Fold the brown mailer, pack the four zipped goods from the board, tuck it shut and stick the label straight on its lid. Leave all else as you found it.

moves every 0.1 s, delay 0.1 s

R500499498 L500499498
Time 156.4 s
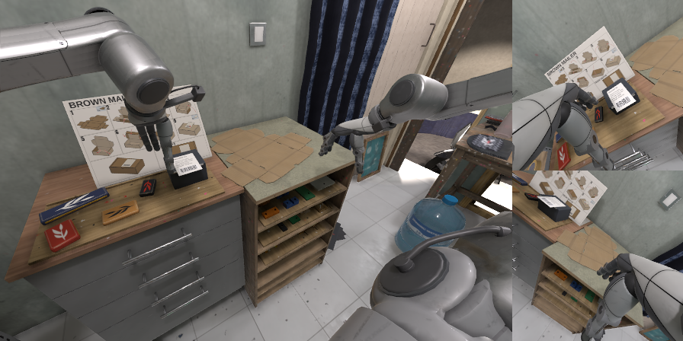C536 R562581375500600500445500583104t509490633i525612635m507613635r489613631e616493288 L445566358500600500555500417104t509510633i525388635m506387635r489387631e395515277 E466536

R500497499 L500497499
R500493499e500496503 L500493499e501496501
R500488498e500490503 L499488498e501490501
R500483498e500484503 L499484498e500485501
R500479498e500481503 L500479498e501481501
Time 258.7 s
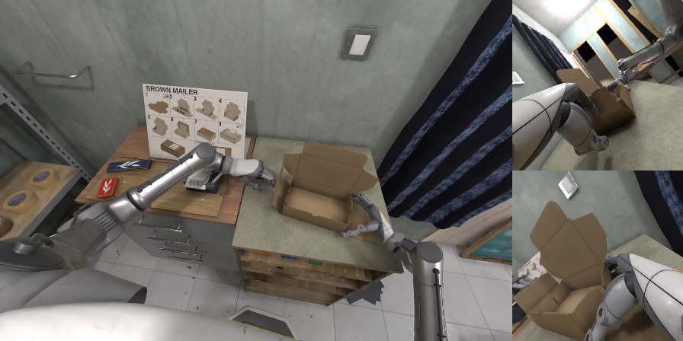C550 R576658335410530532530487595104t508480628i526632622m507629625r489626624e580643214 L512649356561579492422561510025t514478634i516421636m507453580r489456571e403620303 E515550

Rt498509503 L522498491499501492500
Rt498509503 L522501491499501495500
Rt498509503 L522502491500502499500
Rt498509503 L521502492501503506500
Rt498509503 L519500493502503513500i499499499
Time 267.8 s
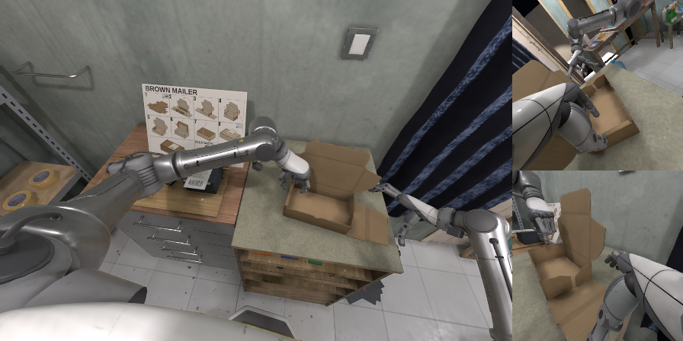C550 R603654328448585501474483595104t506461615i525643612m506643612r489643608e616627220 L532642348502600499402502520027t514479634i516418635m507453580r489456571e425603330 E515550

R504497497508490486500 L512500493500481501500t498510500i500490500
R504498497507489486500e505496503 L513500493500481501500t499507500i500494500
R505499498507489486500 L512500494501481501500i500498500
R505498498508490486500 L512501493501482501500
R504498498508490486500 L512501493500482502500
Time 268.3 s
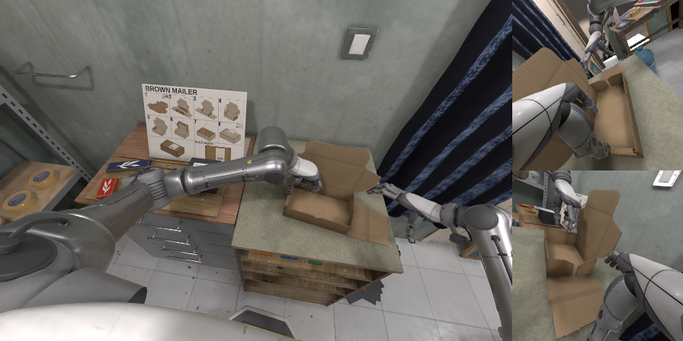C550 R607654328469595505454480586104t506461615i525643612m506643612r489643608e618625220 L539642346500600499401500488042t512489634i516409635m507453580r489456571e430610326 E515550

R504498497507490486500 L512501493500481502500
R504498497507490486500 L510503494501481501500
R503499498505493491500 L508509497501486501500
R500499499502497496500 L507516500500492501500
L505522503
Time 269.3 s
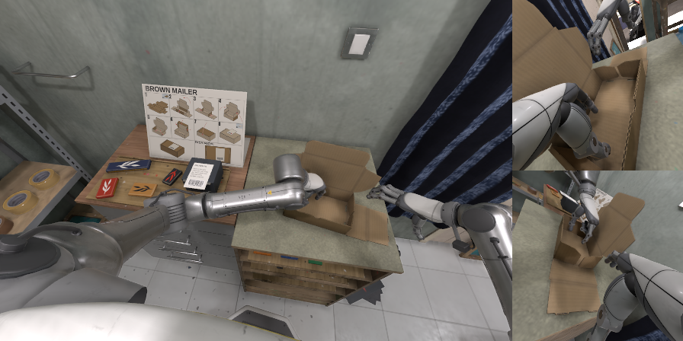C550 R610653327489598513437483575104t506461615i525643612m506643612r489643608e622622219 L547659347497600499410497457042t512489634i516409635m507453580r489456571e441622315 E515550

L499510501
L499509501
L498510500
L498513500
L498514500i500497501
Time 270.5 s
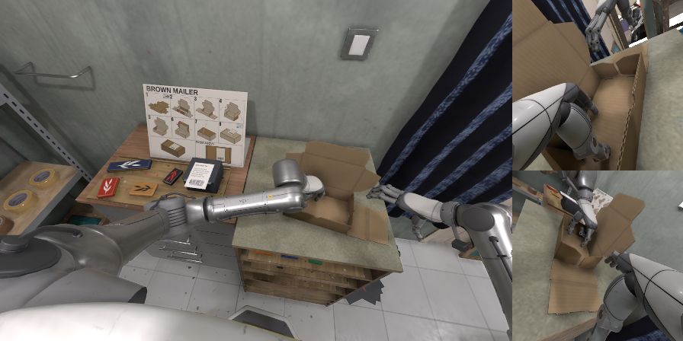C550 R610653328489598513437483575104t506461615i525643612m506643612r489643608e622622220 L548662348501600501410501457042t512491634i516412635m507453580r489456571e441624315 E515550

Lt501497500
Li501490500
Lt501497500
Li501490500
Ri500499501 Lt501496501i501489501
Rt500504504i497494507m500486507r500495504
Rt501513511i494484516m498447508r498461514
Rt502523515i493480517m499417487r499418498 Li500488500
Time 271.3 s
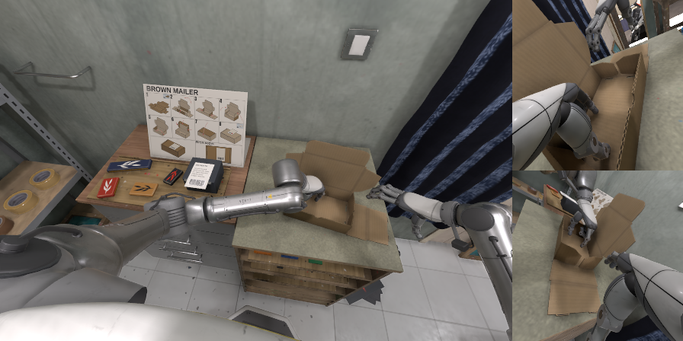C550 R610653328489598513437483575104t506463617i523640616m506635616r488640610e622622221 L548662348501600500410501457041t512489634i517411636m507453580r489456571e441624315 E515550

Rt502523513i494480514m501424467r500412471
Rt502517508i497482509m504456462r501441453 Li500487499
Rm503485477r502477467
Rm500496491r501495486
Rm500499496r501499493 Lt500497499i500487499
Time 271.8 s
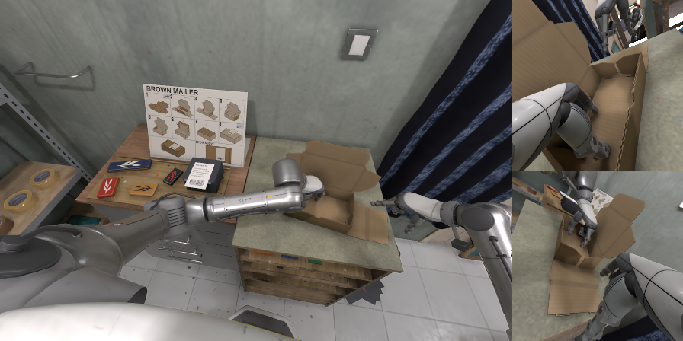C550 R610653329489598513437483575075t509489633i516613634m507548583r488544577e622622221 L548662348500600500410500457041t512489634i516411636m507453580r489456571e441623315 E515550

R500501501t501503501i500497501 Li500486499
R499502500500499500500t501506501i500494501
R499503500501498501500t502509501i500491501 Lt500500501
R499503499501497501500t502510500i500490500 Lt500501500
R499503500t502510500i500490500 Li500490499
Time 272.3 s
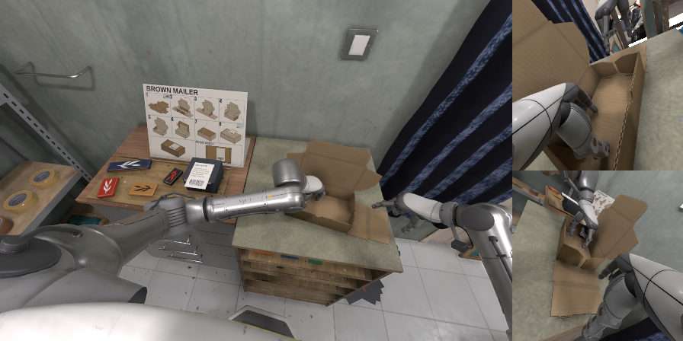C550 R610654328488598514435482574063t510497634i516604636m507548580r489543572e622622220 L548662348500600500409500458040t513486633i516407635m507453580r489456571e441623315 E515550

R499503500500498500500t502510499i500490498 Li500490500
R499503500500497500500t502510495i500490494 Li500490500
R499503500500497500500t503510492i500490491 Li500491500
R499503500500498500500t503510489i500491490 Lt500502501
R500503499500498500500t501504495i500496495
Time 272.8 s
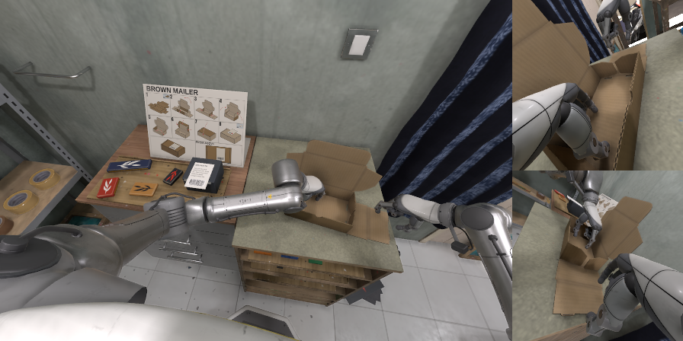C550 R609656328487598513432481571037t513514628i517587628m507548580r489543572e623622221 L548662348501600501409501458040t513486633i516407635m507453580r489456571e441624315 E515550

R500503499500498500500t501503496i500497497 Li500492500
R500503500500498501500t500501502i500498500
R499503500501498501500t500508501i501490498m500499498r500500498
R499503500t500499500i500500499m500499500r500500499
R499504499t500500497r500500501 Li500492500
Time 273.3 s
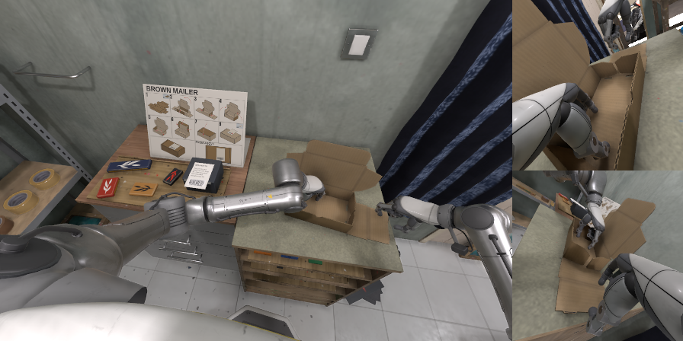C550 R609657328485598514430480568026t514521625i517578623m507547579r489543571e622622221 L548662348500600500409500458040t512487634i516408635m507453580r489456571e441623315 E515550

R499504499m500500501r500500501
R500503499500500501500 Lt499503500
R500503499501500501500
R500503499 Li500493500
R499504499
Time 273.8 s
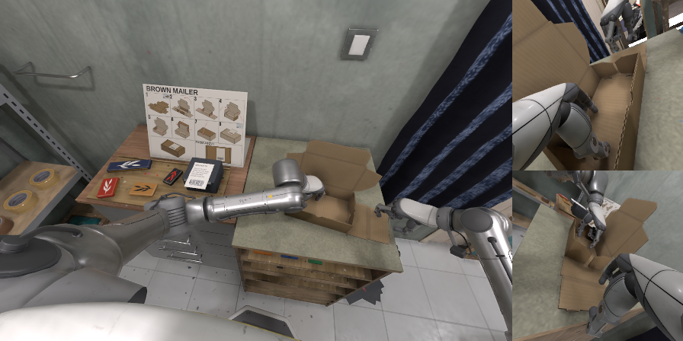C550 R609659327485598515430479568030t514519622i517583623m507547580r489543571e622622220 L548662348500600501409501458040t512487634i516408636m507453580r489456571e441623315 E515550

R499504499500500501500
R499503499501500501500
R499504499
R499507500
R498509501 Lt500503500i501493500
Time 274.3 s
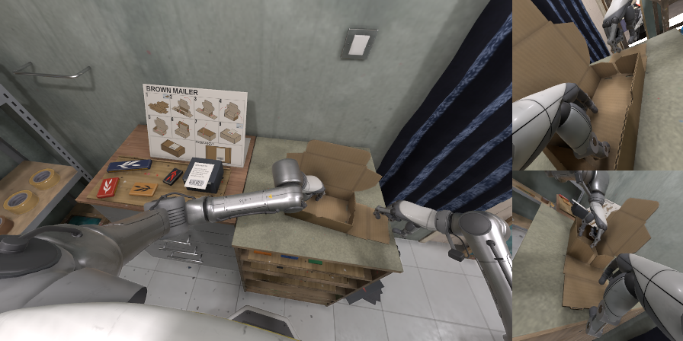C550 R609662326484597516430477568030t514519622i517583623m507547580r489543571e621623219 L548662348500600501409501458040t512487634i516408636m507453580r489456571e441623315 E515550

R498509501
R498508501
R496505502 Lt500504500
R493504503t500500501
R491504503 Li500494500
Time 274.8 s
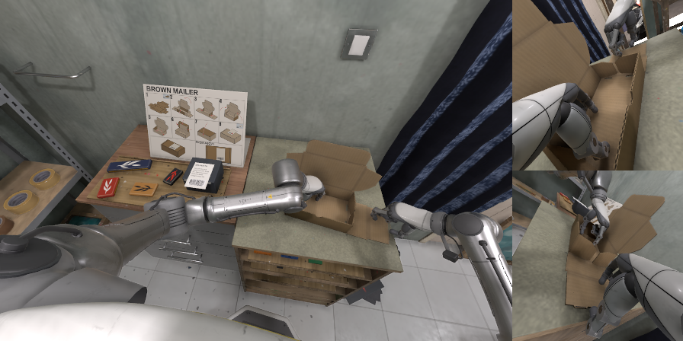C550 R608664327484597516430478568030t515518621i517583623m507547580r489543571e620624220 L548662349501600501410501457040t512487633i516408635m507453580r489456571e441624315 E515550

R492504503t500501502
R493503502
R494502501t501505502 Li501494500
R495500501t501506502
R496497500t501508502
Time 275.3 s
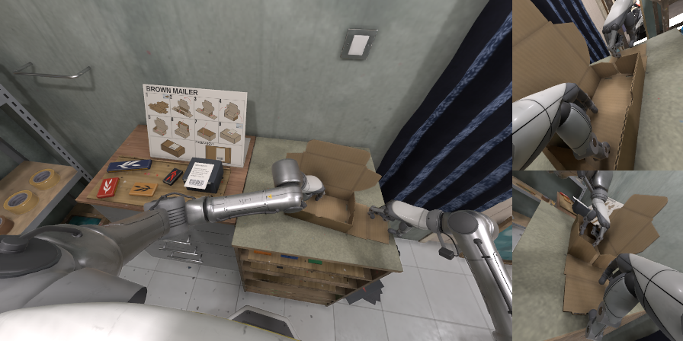C550 R606664328485598515430478568035t514514622i517583623m507547580r489543571e619624221 L548662349501600501409501458041t512488633i516409635m507453580r489456571e441623315 E515550

R496493500t502509501
R495490501500499501500t502510500
R494487501500498501500t502512499 Lt500502500
R492486501500497500500t502513498
R491485502499496500500t503514497
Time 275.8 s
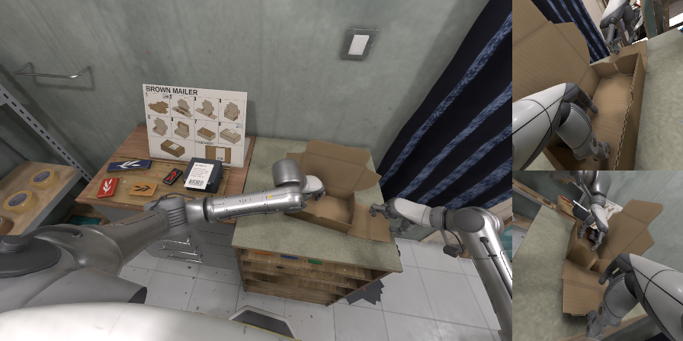C550 R605659328484598515428478566035t513514624i517583623m507547580r489543571e620623221 L548662349501600501410501457041t512488633i516409635m507453580r489456571e441624315 E515550

R489484503499495499500e503497510
R487485504498494498500t503514497
R485487504498493498500 Lt500502501
R485489505498493498500 Lt500502501
R485491505497493497500
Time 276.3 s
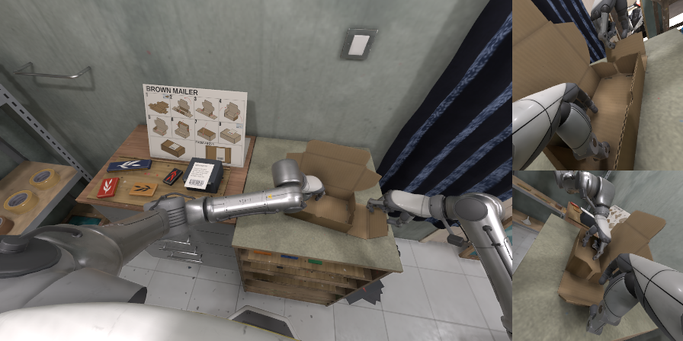C550 R599651329487599510420483558024t515524621i517583623m507547580r489543571e624620227 L548662349500600501410501457040t512487633i516408635m507453580r489456571e441623315 E515550

R483493505497492496500t501504499
R483496505497492496500t500502500
R484499505497493496500t500499500 Lt500502500
R491502502499494498500t500498501 Li501495501
R507505496503496505500t500497501
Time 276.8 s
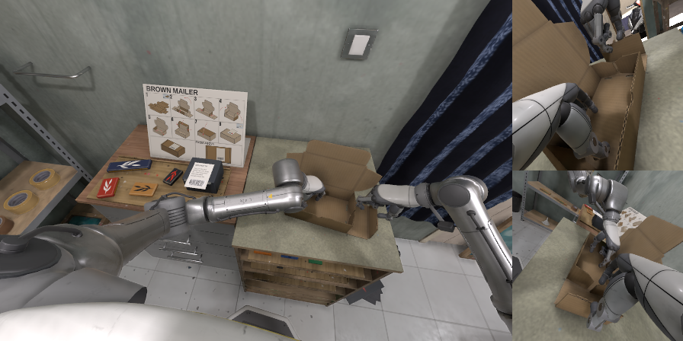C550 R593649330492600504412491547024t516525621i517583623m507547580r489543571e625618235 L548662348500600500410500457040t512487633i516408635m507453580r489456571e441623314 E515550

R521506491505497511500t500497501
R527507489507498514500t500497501
R528508489507498514500t500500501i500497501
R527509489506498513500t500500501i500495500
R526508490505499511500
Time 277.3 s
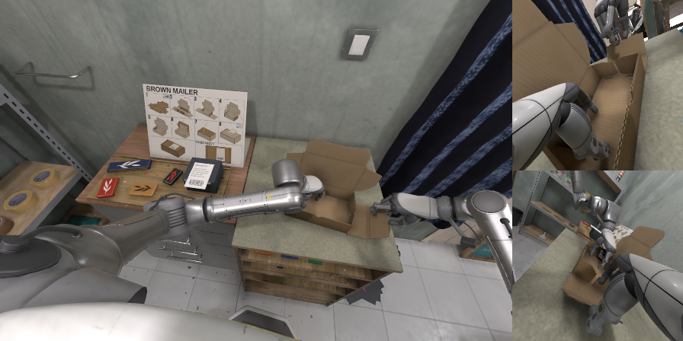C550 R603652326472595514414469542027t515521622i517581624m507547580r489543571e626618228 L548662348501600501410501457040t512487633i516409636m507453580r489456571e441624314 E515550

R526509490504499509500i501495500
R522507491503499507500t500501499i500499500
R511503495t501511497i502491497m500500498r500500498
R502501499500500501500t500502500i500498500m500501500r501500500
Rt501504501m500500501r500500501
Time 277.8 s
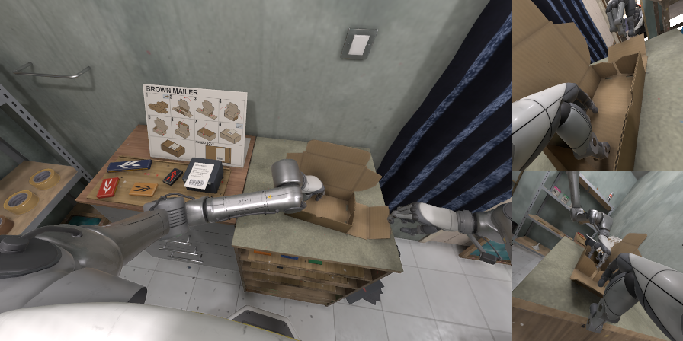C550 R613655322460590519419456538017t516526621i518573622m507547579r489543570e626618225 L548662348501600501410501457040t512488633i516409636m507453580r489456571e441624314 E515550

Rt500506499i500494499m499500500r500501500 Li501495500
R498500502500500500500t500502500i500499501m500500501r499500500 Li500495499
R493500505501500501500t500501500i500499500
R488502508501500502500t500503500i500497500m500500499r500500499 Li500496500
R487505507t500502500i500498500m500500501r501500500
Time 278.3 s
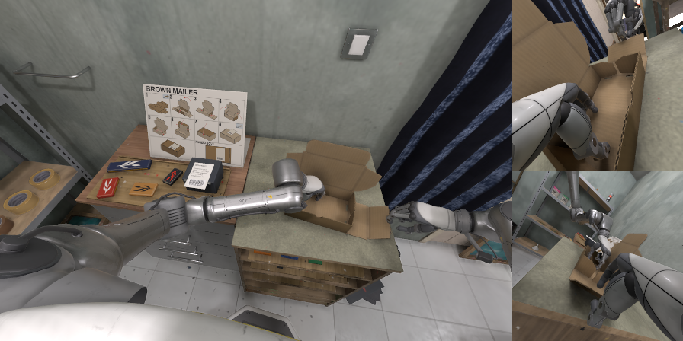C550 R611655323459589519419455538014t516529622i518572623m507547580r489543571e625619226 L548662348500600500410500457041t512488633i516409635m507453580r489456571e441623315 E515550

R488507505500500501500t501504500i501496500 L496513499
R491506503500500501500t500504501i500496501m500500501r500500501 Lt500501501
R494504502
Rt500504500i500496500
R498500501t501505500i501495500
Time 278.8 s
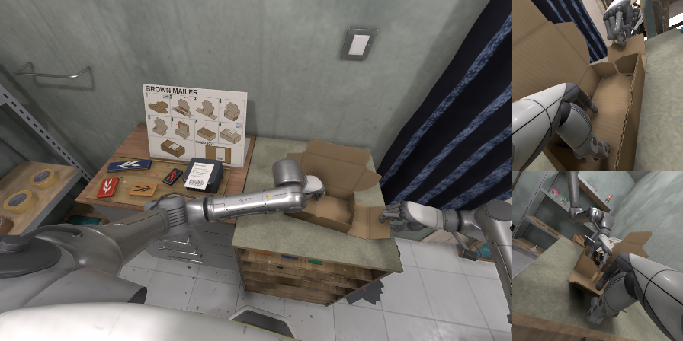C550 R606658325457588520420453538006t517535623i518566624m507547580r489544571e623621228 L548662348500600500409500458040t512487634i516409635m507453580r489456571e441623315 E515550

Rt501505500i501495500
Rt501505500i501495500
Rt500501500i500495500
R499499500t500499500i500495500
R498499500i500495500 Lt500501500i501497501
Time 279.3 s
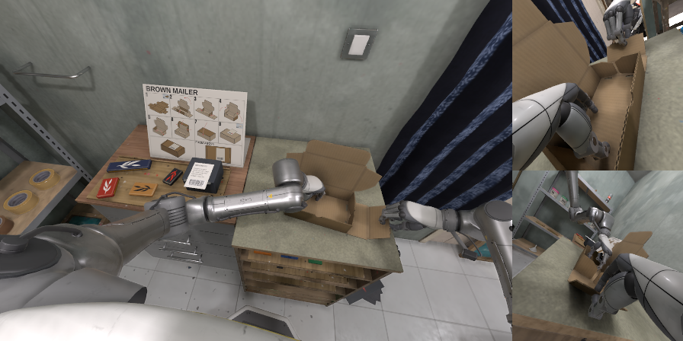C550 R606658326457588520420453538000t518540622i519560624m507547580r489544571e623621228 L548662348500600500409500458040t512487634i516409635m507453580r489456571e441623315 E515550

Rt501505499i501497498m500501499r500500499
Rt501509497i501495496m500500497r500500497
Rt501512496i501493495m500500496
Rt501510496r500500497 Lt500502500
Rt501510497i502491495m500500497r500500497
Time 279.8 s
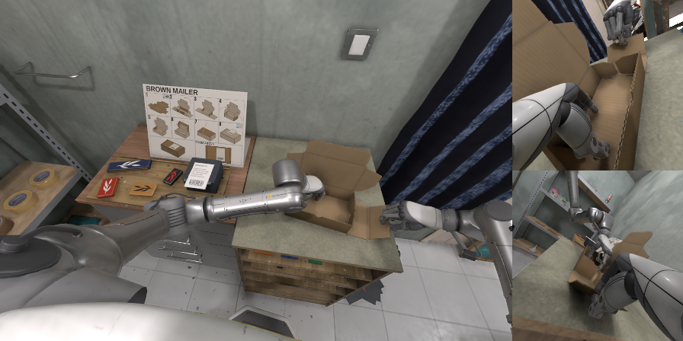C550 R606658325457588520420453537000t518541622i519558624m507547576r489544568e623621228 L548662348501600500410501457040t512487634i516409636m507453580r489456571e441623314 E515550

R499498501500500499500t501509497m500500497r500500497
R496492502498500495500t501509497m500500497r500500497
R492486503496500490500t501509497m500500497r500501497
R488481504495500488500t500508497m500500497r500501497
R485478506494500488500
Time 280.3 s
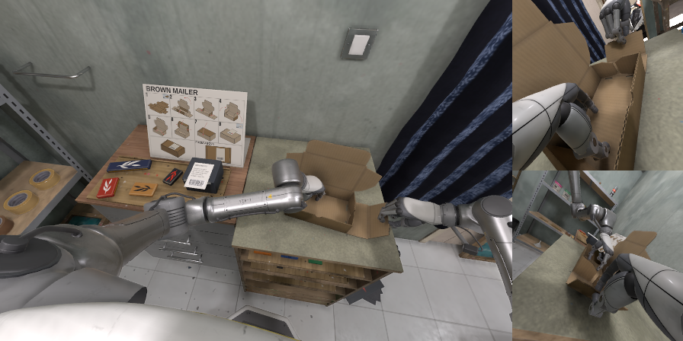C550 R604654326466593516416462539000t518543622i520558624m507547572r489544564e624620228 L548662348501600501410501457040t512488633i516409636m507453580r489456571e441624314 E515550

R480477507493501487500t500508497i501490495m500500497r500501497
R477477509493501485500
R474479510494501485500e503493522
R472482510494501486500t500508497i502491495m500501498r500501499e499495527
R471485511494501488500t500508497
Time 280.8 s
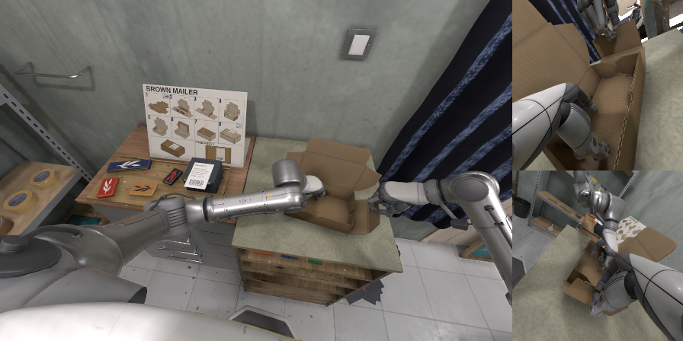C550 R593643330491599505410490543000t518543622i519557624m507547569r489546561e628614234 L548662348501600501410501457040t512488633i516409636m507453580r489456571e441624314 E515550

R470489511494500489500t500508497m500502499
R470493511495500490500t500508497
R471498511496500492500t500509497
R472500510497499494500t500509497
R476502508498499495500t500507498i501492496
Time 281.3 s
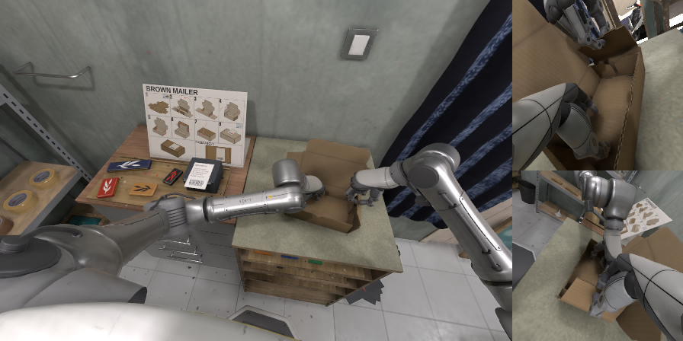C550 R579639335510599495411511544000t518542621i520559625m507549568r489546560e626612250 L548662348501600501410501457040t512487633i516409636m507453580r489456571e441624314 E515550

R495502502500500500500t500502499i500497498
R515501495502501505500t500499500i500499499
R526500491504502508500i501500499 Li500498500
R528500490504502509500t500499500e509503471
R528500491504502509500t500499500i500501500e507503473
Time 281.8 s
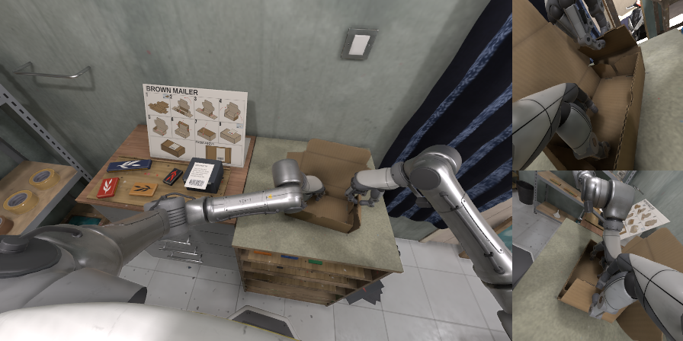C550 R582639334505600498411506545000t518541621i520559625m507549568r489546560e626613249 L548662348501600501410501457040t512487633i516408635m507453580r489456571e441624314 E515550

R525500492504501508500t499497500i499503500
R515499495t499493501i499508500m500499503r500499503
Rt498491500i498510499m500498507r500499506
R500500500t499492500m500498508r500499507
Rm500499508r500499506
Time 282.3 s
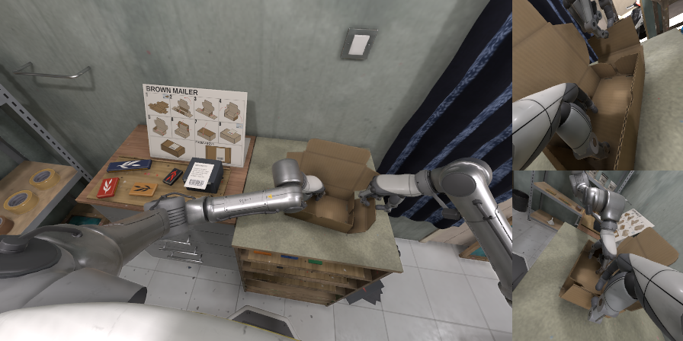C550 R590639331497600502411496546008t517533622i519568624m507547572r489545564e629613239 L548662348500600500409501458041t512488633i516409635m507453580r489456571e441623314 E515550

R499500500500501500500i500501500m500500506r500499505
Rr500498504
Rt500500501i500500501m500500501
Rt499496505i499507506
Rt496484512i497521512
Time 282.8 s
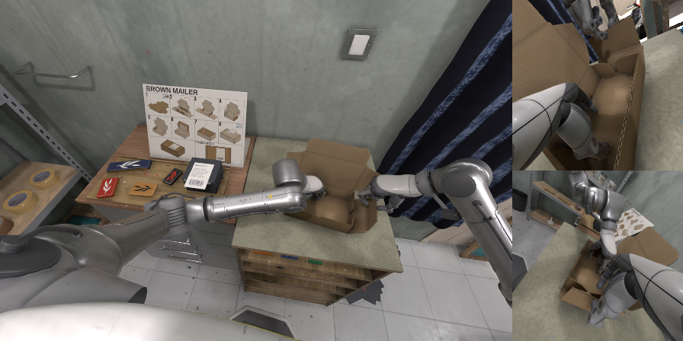C550 R590639331496600502412496547014t516529623i518572626m507547579r489543571e629613239 L548662348500600500409501458041t512488633i516409635m507453580r489456571e441623314 E515550

Rt494469512i498532511m500500501 Li501498500
Rt494465506i500533504
hold
Ri501509498 Li501499501
hold
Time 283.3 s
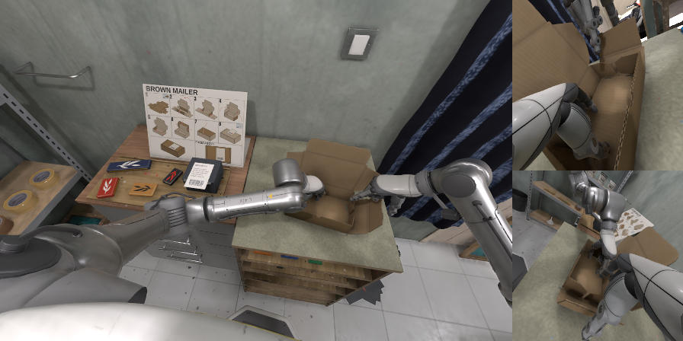C550 R590639331497600502412496547072t509491633i516611635m507547580r489543571e628613239 L548662348500600500410500457041t512488633i516408635m507453580r489456571e441623314 E515550

Lt500501500
R501499500t501504501i500498501
R503498499501500502500t501508501i500494501
R505498497502501503500t502510501i500491501
R506497496502501504500t502510500i500490500
R507497496502501504500t502509500i500490500
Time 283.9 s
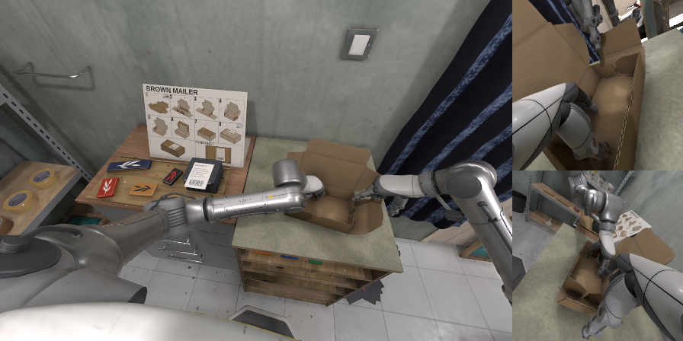C550 R591639330494600504412493547062t510498634i517605636m507547580r489543571e629613237 L548662348501600500410501457041t512488633i516409635m507453580r489456571e441624314 E515550

R506497496502501504500t502509500i500490500
R506497496502501503500t502509500i500490500
R506497496501501503500t502510500i500489500
R506497497501501503500t502509500i500489500 Lt500500501
R506497497502501504500t502509500i500494500 Li501499501
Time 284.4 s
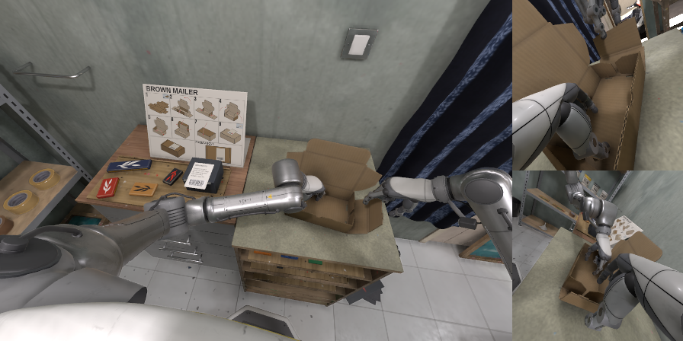C550 R595637328487599508414485549037t513514634i517587636m507547580r489543571e630613231 L548662348501600501410501457041t512488633i516409635m507453580r489456571e441624314 E515550

R506497496502502504500t501507500i500495500
R506497496502502504500t500501500i500497500
R506497497502501503500t500501500
R506498497502501503500i500497500
R506498497502501504500t501509498i501490498m500500498r500501498 Li500499501
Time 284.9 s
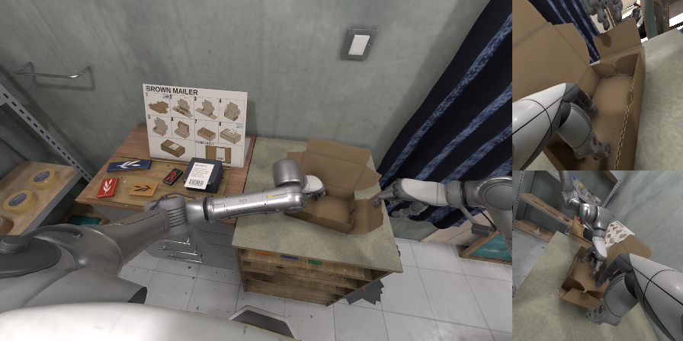C550 R598635326481597512417477550027t514520634i517580636m507547580r489543571e630614227 L548662348500600500410501457040t512487634i516409636m507453580r489456571e441623315 E515550

R506498496502501504500t500501500i499500500m499500500r500501500
R507499496502501503500i499502500r500500501
R508501496502501503500m500500501 Lt500498500i501501500
R509502497502502503500t500499500 Lt500491499i501509499m500500498r500500498
R510504496502502504500 Lt501482498i502518498m500500496r500500497
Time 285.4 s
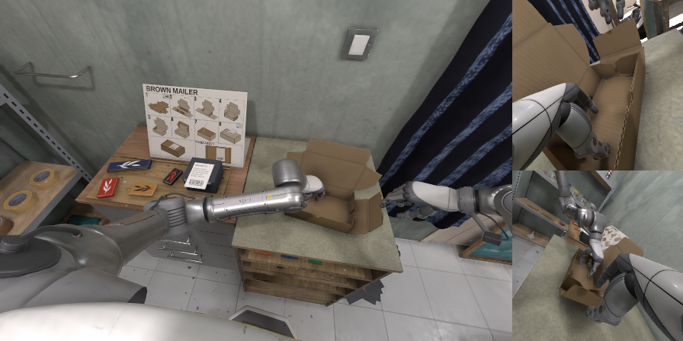C550 R602635324475595517419470551025t514522634i516579635m507547580r489543572e629615222 L548662348501600501409501458040t512487634i516409636m507453580r489456571e441623315 E515550

R510504496502502504500 Lt501478497i502523497r500500497
R509504496502502503500 Lt500486499i501517499m500500497r500500497
R508504496501502503500 Lt499499500i501511499m500500497r500500497
R508503496502501503500 Lt497515502i500496501m500500504r500500504
R507502496502501503500 Lt496522502i500491501
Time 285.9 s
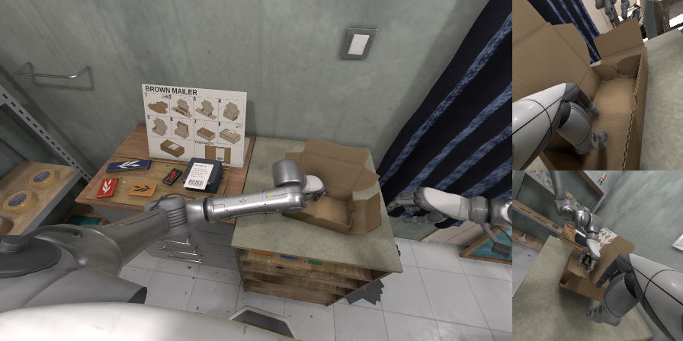C550 R607637322469593521424463553025t514522634i516580635m507547580r489543572e628616217 L548662348501600501409501457020t515471632i516418634m507453575r489456566e440624314 E515550

R504502498 Lt496525502i501488502
Lt496526500i501488501r500500501
R499500501 Lt496524500i500487501
Lt497518499i500486501
R498504501 Lt500500501i500486500
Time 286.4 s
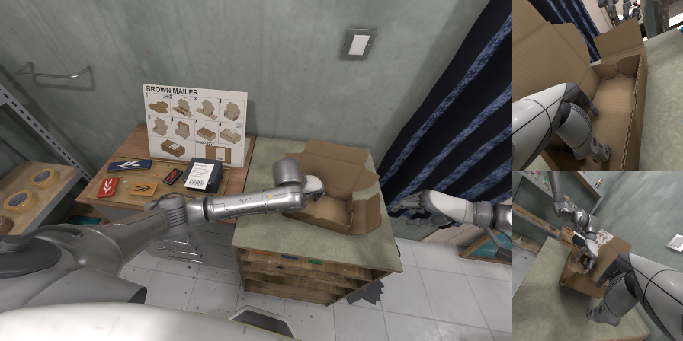C550 R609637322467592523425460553025t514522634i516580635m507547580r489543572e628616217 L548662348500600500410501457046t511496633i517414635m507453580r489456571e441623315 E515550

R494516502501500501500 Lt502490500i500485500
R489527503502499503500 Lt502488501i500485500
R487531503502499504500 Lt502488500
R486527504503499504500 Lt502490500
R483514505504499506500 Lt502491500
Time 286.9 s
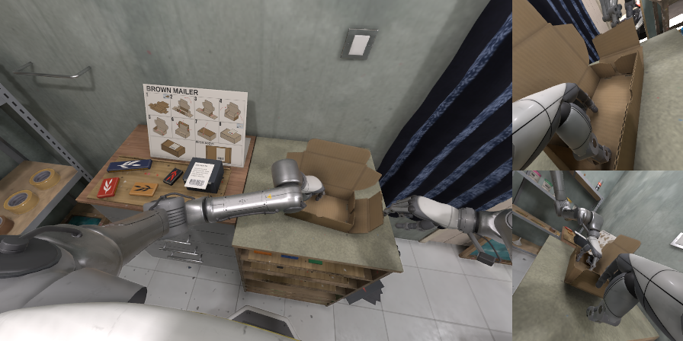C550 R605647323464590524426456551025t514522634i516580635m507547580r489543572e623621217 L548662348501600501409501458049t511495634i516406636m507453580r489457571e441624315 E515550

R481501507505499508500 Lt501491500i500495499
R480494507506499509500 Li500497499
R479494508507499510500i500501500 Lt501491500i500499499
R479497508507498511500 Li500501500
R478500508506498510500 Lt501490501i500502501
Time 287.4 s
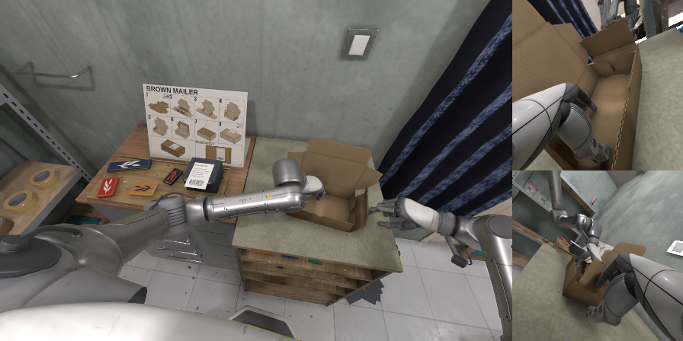C550 R595648326451581532432441544025t514522634i516579635m507547580r489543572e616627219 L548662348500600500409500458048t512492633i516402635m507453580r489457571e441623315 E515550

R477503509504498507500i500502500 Li500504501
R478505509501498501500t500499500 Lt502489500i501505501
R481503508497497493500 Lt502488500i501506501
R482501507493497487500i500503501 Li501507501
R484500506491497484500 Li501508501
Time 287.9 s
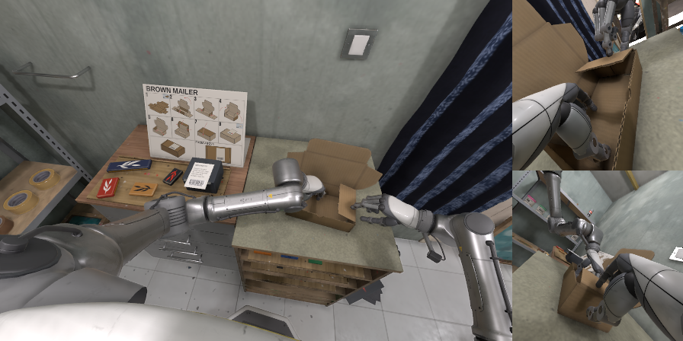C550 R583649331444576533434435539026t514522634i516580635m507547580r489543572e611631224 L548662349500600500409500458048t512492634i516403635m507453580r489457571e441623315 E515550

R486500506490498483500i500501501 Lt502487500i501509501
R487501506490498483500e509492517 Li501510501
R488503505491498483500i500501500e506493519 Lt502486500i501511501
R491506504492498484500 Li501512501
R494508503493498486500t500502500i500498500 Lt502486499i501513500
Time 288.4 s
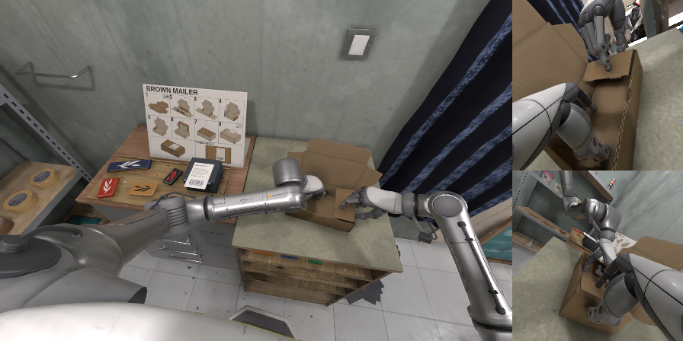C550 R577650333469594516417465544026t514521634i516579636m507547580r489543572e616626231 L548662348500600500409500458047t512491634i516404635m507453580r489457571e441623315 E515550

R497510502495496489500t501507499i501494499m500500499r500500498 Li501514500
R500511501496495491500t501509499i501493499m500500497r500500497 Lt502486499i501515500
R502509501496496493500t501508499m500500496r500500497 Li501516500
R502505500497496493500t500506500r500500497 Li502516500
R502504500497496494500t500506499i501494499m500500497r500500497 Lt502490500i502517500
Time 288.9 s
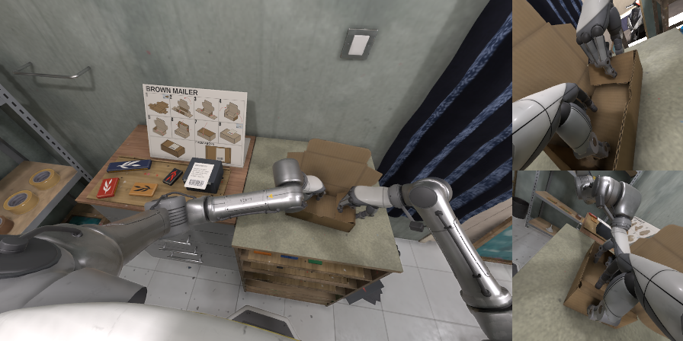C550 R578654333488599506410486541019t515525633i517575635m507547577r489543569e619623239 L548662348500600500409500458043t512488634i516404635m507453580r489457571e441623315 E515550

R502503500497497494500t500506500i501492499m500500497r500500497 Li502517500
R502502500498497494500t500507499i501490498m500500497r500500497 Lt501493500
R503502500498496494500t500507499m500500497r500501497 Lt501495500
R502502500497496494500t500508498i501491498m500500497r500501497 Lt501496500
R502501500497497494500t499506499m500500497r500501497 Lt501497500
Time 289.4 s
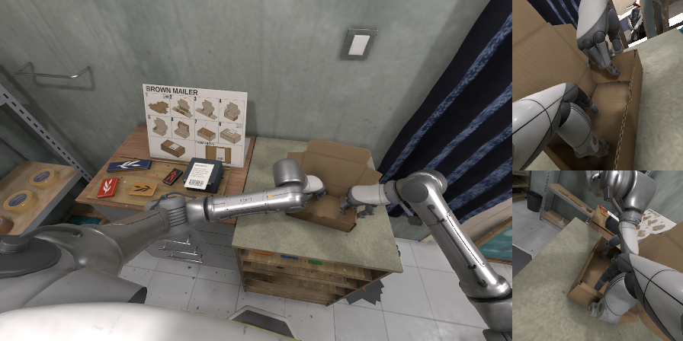C550 R579655333499600501407499536012t515531633i517571634m507547573r489544565e621620243 L548662348500600500409500458037t513484634i517409635m507453580r489457571e441623315 E515550

Rt499504499i501491498m500500497 Lt501498500
R501500500500499499500t498502500i501491498m500501498r500501498 Lt500498500
Rt498503500i501490498m500501498 Lt500499501
Rt498503500m500501499r500502499 Lt500500501
Rt498507498i502487496
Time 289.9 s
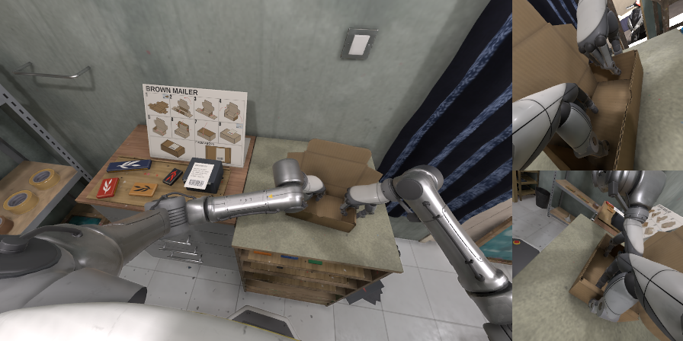C550 R580656332504600499406505533006t516536632i517568635m507548568r489545561e621618245 L548662348500600500409500458037t513485634i517410635m507453580r489457571e441623314 E515550

R499499500t499512496i503481494m500500501r500500501 Lt500501500
R499499500500500501500t499514496i503479493m500500502r500499502 Lt500501500i501512500
R499499500500500502500t499515495m500500503 Lt500502500
R499498500501500502500t499516494i503483493 Lt500502500i501511500
Rt499518493i503481492r500500501 Li500510500
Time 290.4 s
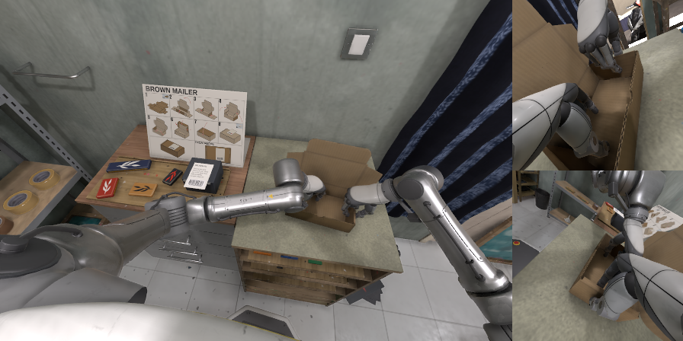C550 R580656332503600498406503533000t517539632i517562634m507548570r489545562e621619245 L548662348500600500409500457038t513486634i516411636m507453580r489457571e441623314 E515550

R498499500501500502500t499519493i504480491 Lt499503500
R499498500501500505500t499520493i504478491 Li500509500
R500498500502500507500t499521492i504477490 Lt500503500
R500498500503500507500t499522491i502475488m500500499r500500499 Li501507500
R500498500503500508500t500523491i503473487 Li501506500
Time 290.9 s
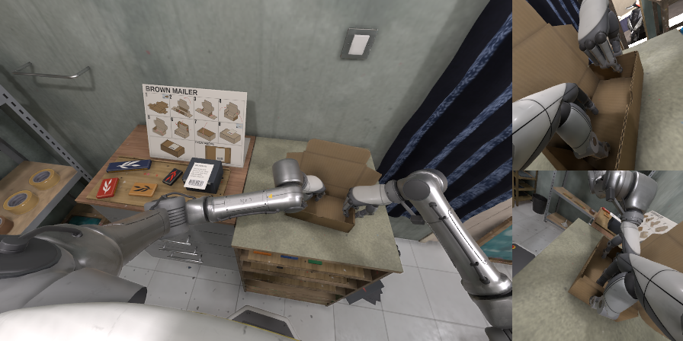C550 R580656332495600502406495533000t517541632i520562635m507548571r489545563e621620242 L548662348501600501409501458039t512488634i516412636m507453580r489457571e441623314 E515550

R500497500503500508500t500524490i503472486 Lt500503500i501505500
R500497500503500508500t500525489i504471485m500500499
R501497500503500508500t500526488i505470484 Li501504500
R501497500503500508500t500527488r500501499 Li501503500
R500496500503500508500t500528488i506468483
